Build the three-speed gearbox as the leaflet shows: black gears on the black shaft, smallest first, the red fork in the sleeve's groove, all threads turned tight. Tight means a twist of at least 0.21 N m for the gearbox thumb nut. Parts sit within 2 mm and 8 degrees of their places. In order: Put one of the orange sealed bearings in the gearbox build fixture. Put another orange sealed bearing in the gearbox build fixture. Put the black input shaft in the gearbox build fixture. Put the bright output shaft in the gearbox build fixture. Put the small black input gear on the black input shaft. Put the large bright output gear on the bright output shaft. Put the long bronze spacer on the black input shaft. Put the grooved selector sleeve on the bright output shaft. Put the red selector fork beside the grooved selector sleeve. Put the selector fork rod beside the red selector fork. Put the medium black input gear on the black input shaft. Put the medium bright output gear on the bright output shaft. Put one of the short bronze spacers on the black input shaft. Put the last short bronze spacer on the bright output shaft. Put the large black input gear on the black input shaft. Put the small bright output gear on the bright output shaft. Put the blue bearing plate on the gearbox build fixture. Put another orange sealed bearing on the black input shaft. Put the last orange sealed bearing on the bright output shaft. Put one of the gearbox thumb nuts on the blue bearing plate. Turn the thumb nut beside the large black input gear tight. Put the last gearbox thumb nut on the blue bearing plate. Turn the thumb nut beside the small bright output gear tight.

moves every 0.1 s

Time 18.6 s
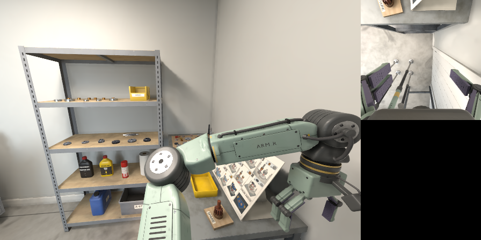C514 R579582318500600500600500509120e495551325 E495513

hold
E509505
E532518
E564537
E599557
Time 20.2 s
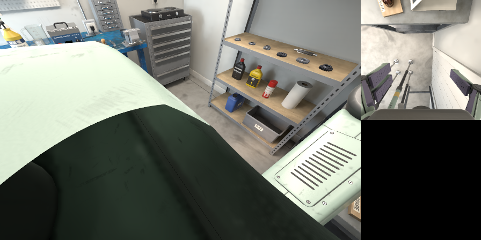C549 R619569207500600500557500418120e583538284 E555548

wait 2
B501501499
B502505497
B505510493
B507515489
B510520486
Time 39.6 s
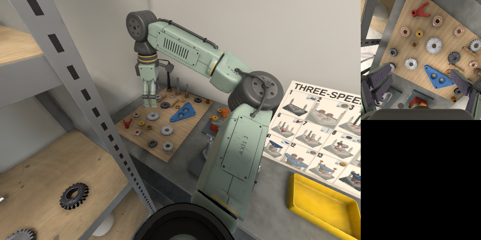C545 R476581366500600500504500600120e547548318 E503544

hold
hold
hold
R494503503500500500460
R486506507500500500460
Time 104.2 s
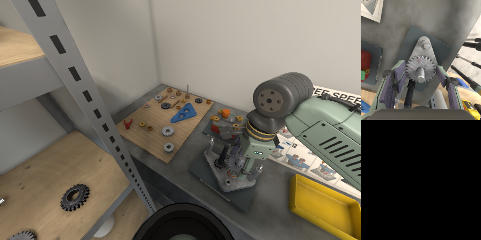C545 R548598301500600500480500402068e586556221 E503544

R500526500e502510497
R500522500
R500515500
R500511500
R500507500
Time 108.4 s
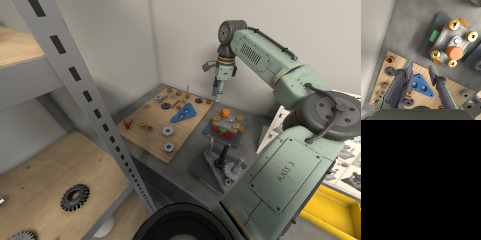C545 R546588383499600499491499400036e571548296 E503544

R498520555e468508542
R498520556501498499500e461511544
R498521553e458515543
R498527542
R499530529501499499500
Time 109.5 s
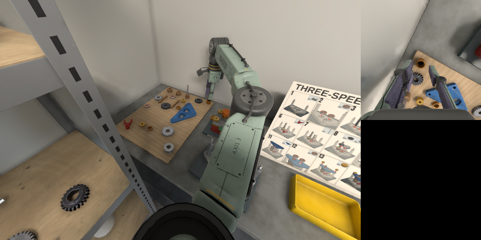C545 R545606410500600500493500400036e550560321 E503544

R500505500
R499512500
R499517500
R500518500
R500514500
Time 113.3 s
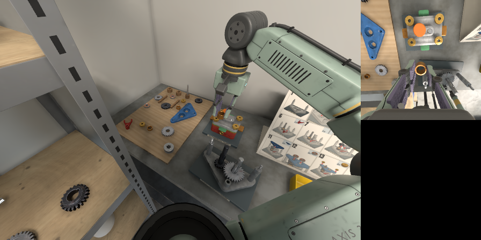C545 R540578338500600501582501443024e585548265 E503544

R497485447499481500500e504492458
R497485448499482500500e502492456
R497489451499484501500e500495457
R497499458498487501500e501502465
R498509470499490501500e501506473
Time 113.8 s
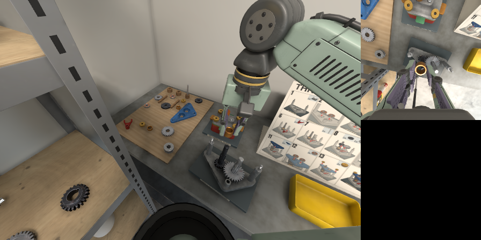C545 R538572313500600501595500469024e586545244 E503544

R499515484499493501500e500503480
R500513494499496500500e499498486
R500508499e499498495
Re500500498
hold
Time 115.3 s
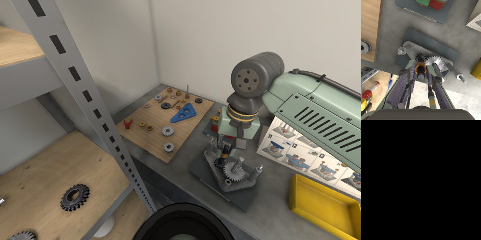C545 R538591308500600500597500476024e588552237 E503544

R500523500e504511498
R500524500e504511497
R500522500e504511497
R500517500e503509498
R500512500e502506499
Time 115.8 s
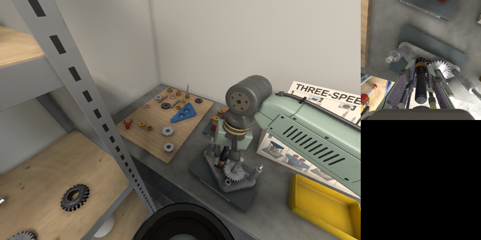C545 R538603308500600500597500476024e590557236 E503544

R500506500e501502498
hold
hold
R500500500500500500510
R500500500500500500508
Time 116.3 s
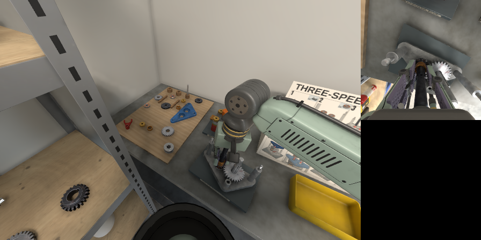C545 R538604308500600500597500476025e590557236 E503544

hold
hold
R500496500
R500488500
R500474500
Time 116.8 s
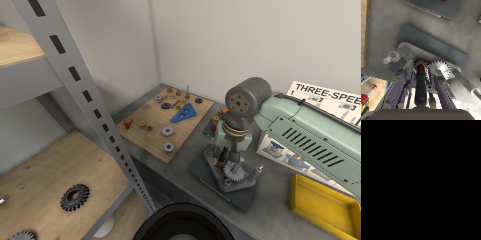C545 R538602308500600500597500476032e589557236 E503544

R500459500
R500449500500499500500e493477503
R499444501500497500500e491473505
R490450504500496500500e490472513
R476463510500495500500e493479530
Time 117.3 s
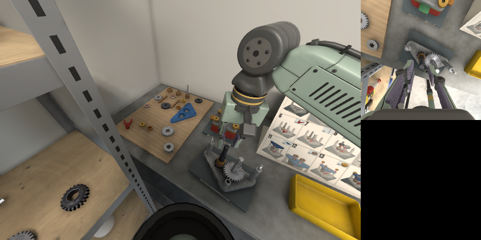C545 R536577309500600501598500479032e586545239 E503544

R463480516499493500520e495487546
R455497521499492500500e494491555
R451511522500492500500e492495556
R451521521500492500500
R453527520500492501500
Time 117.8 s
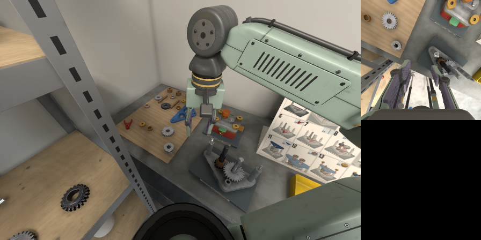C545 R514577319500600500600500492051e582540265 E503544

R454529520500492501500
R456534519501491501500e485513552
R460539517501492501500e486520551
R470541513501493501500
R481540508501494500500
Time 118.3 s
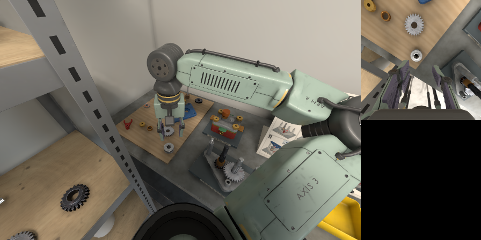C545 R493594328500600500600500506052e574545289 E503544

R489536504501496501500
R496525502500498501500
R499514501
R500505500501499500500
R500501500
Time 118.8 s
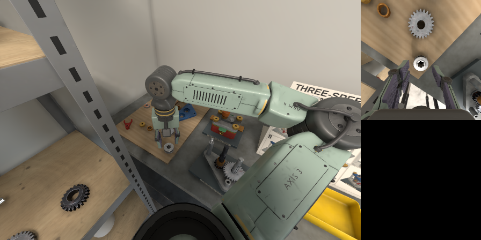C545 R491606329500600500599500511052e574550294 E503544

hold
hold
R500506500
R500512500
R500517500e501504501
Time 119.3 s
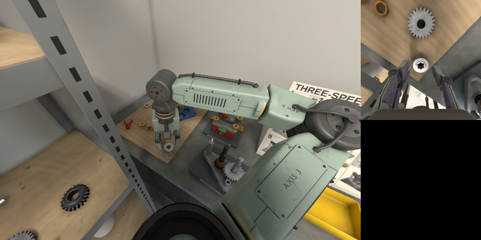C545 R491609329500600500599500511052e574551294 E503544

R500518501e501504501
R500514500
R500508500
R500504500
hold
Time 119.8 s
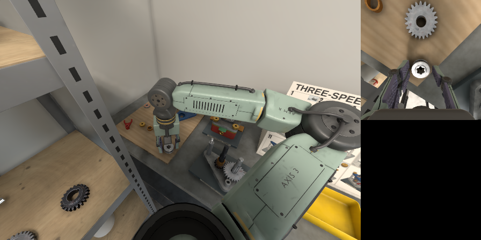C545 R491614329500600500599500511052e574553294 E503544

hold
R500499500500500500480
hold
R500500500
hold
hold
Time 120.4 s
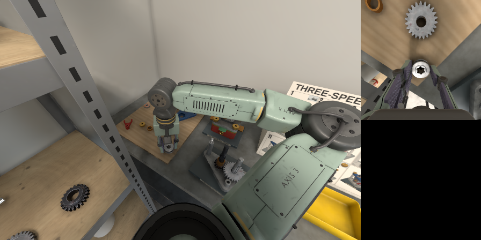C545 R491614329500600500599500511041e574553294 E503544

hold
hold
hold
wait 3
R500493500
R501483500500498500500
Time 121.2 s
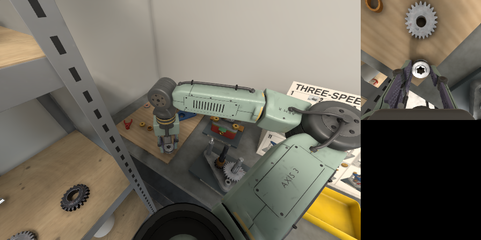C545 R491613329500600500599500511040e574552294 E503544

R503468499500495500500
R507456497500492500500e501488490
R515451492499489500500e506489483
R523454488499487500500e511495478
R533461484500485500500e516504473
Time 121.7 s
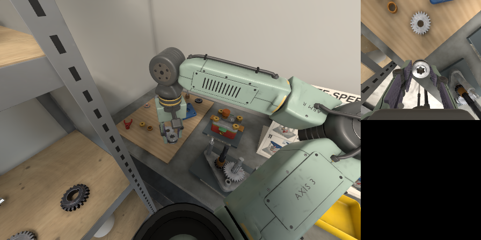C545 R497592326499600500596501526040e577548287 E503544

R539469481500484499500e520508467
R544476478499484499500e520500454
R547480477499484499500e517493443
R548482476499483499500e514493438
R547483477500484500500e509494437
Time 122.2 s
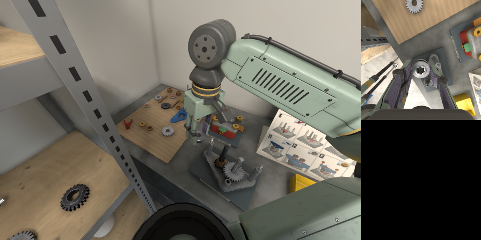C545 R519579315499600500585500553040e586548263 E503544

R546482477500484500500e503491436
R546483477499485499500e500494442
R546489477499486499500e496496444
R543498480500487499500e493497446
R532512485500490499500e491497454
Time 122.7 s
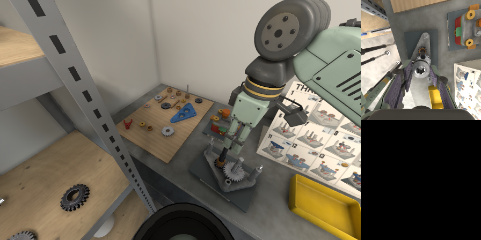C545 R542573304499600500568500573040e585546232 E503544

R520523490500492499500e495504469
R509523496500494500500e500509486
R503516499
R500508499500499500500
hold
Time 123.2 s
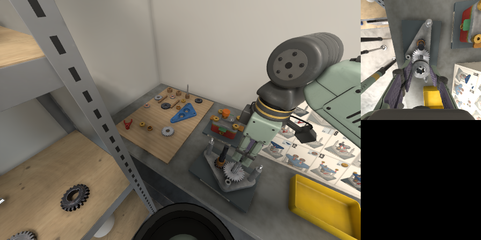C545 R547582301500600500561500579040e585550223 E503544

R500500500
hold
hold
R500503500
R501507500500499500500
R501513500
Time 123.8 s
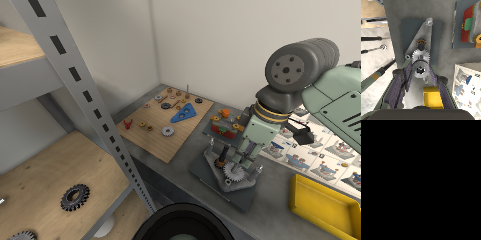C545 R548584301500600500561500579040e585551223 E503544

R500516500e501506497
R500517500e496497494
R500518500e494492490
R500520500e496496492
R500522500e499503496
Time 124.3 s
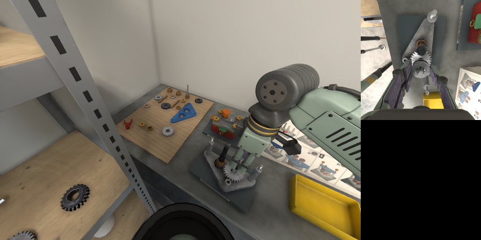C545 R548594301500600500561500580040e584550220 E503544

R500524500
R500524500
R500518500
R500512500
R500506500
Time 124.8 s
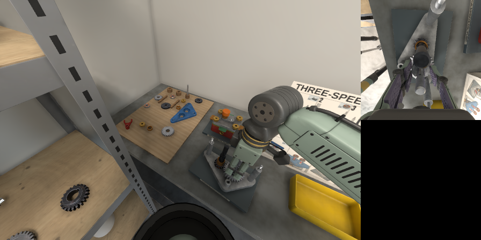C545 R548604301500600500561500579040e585555219 E503544

hold
hold
R500501500500500500510
R500501500500500500507
hold
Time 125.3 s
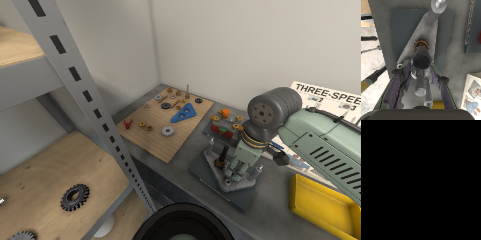C545 R548604301500600500561500579047e585555219 E503544

hold
R500495500
R500487500
R500473500e495485501
R500458500e493478503
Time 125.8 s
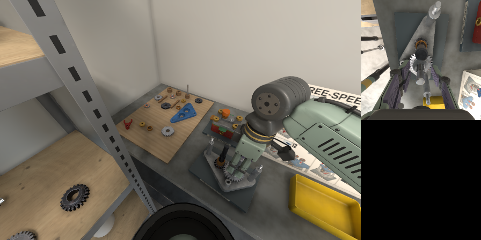C545 R548596301500600500561500579048e585553220 E503544

R498448501e492475506
R493445504e493474513
R482456509499501500500e500483528
R468470517e506490547
R457489524499501500480e507494557
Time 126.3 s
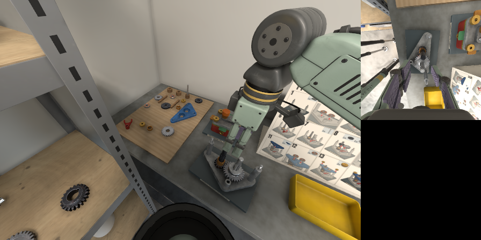C545 R538574306500600500561500579047e584543231 E503544

R451502527e504496563
R449509527e501500567
R448511528501501500500e495499566
R449510527e486489556
R447510527e481491558
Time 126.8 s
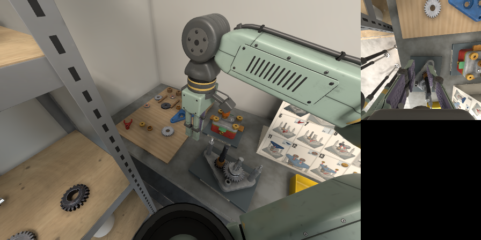C545 R512578320501600500562500578027e582539263 E503544

R449510527500501501500e479498561
R449510528e476508566
R449510528501501501500e472507561
R449510528501501501500e467511559
R449510527e463507552
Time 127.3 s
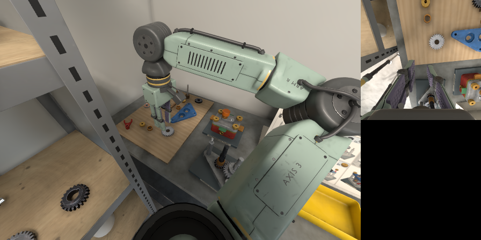C545 R486583335500600499564500577028e568541296 E503544

R449511527500501501500e460500543
R449510528e458505542
R449510528501501500500e456512542
R450511528e455512537
R449511528501501501500e453506530
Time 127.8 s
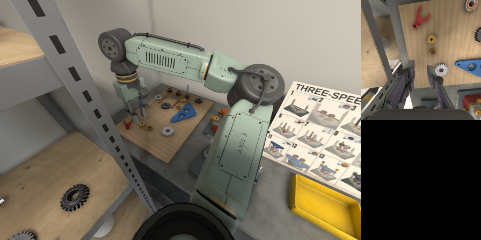C545 R459589349501600499565501576028e545544318 E503544

R449514528501501501500e453505525
R452519527e454508522
R460527523501501500500e463513518
R473535516e477517513
R487533509501501501500e491515508
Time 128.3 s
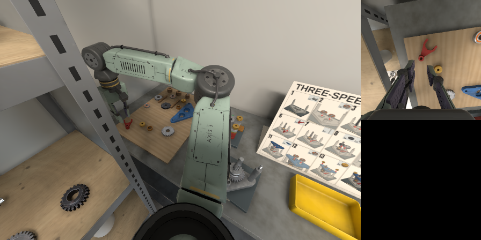C545 R439601359501600499566500575028e524549329 E503544

R495525504
R499514501
hold
hold
hold
R500505501
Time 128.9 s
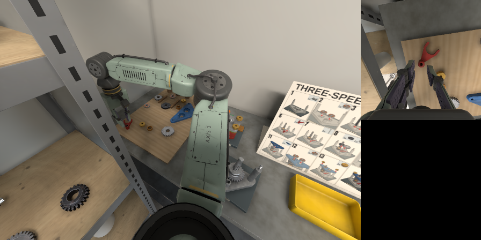C545 R439606360500600500566500575027e524552330 E503544

R501512502
R501517501
R500518501
R500514500
R500509500
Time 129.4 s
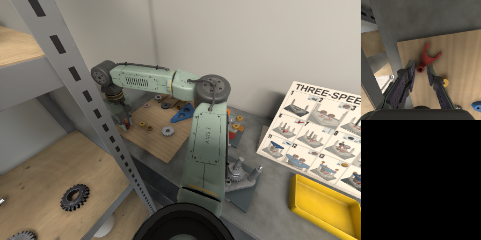C545 R439614360500600500566500575028e524557331 E503544

hold
R500501500
R500500500500500500481
hold
hold
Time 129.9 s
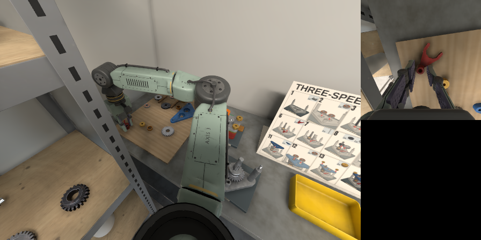C545 R439615360500600500566500575024e525557331 E503544

hold
hold
hold
hold
hold
